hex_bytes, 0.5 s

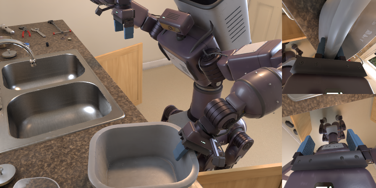R -73 389 1118, 0 100 0, -44 0 90, 94. L 124 584 585, -54 84 -7, -83 -55 -9, 23. Camera 671, 0 53 85, 100 0 0

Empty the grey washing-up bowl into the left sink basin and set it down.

8008008008008008000008067F98087F17EE7F5FF5
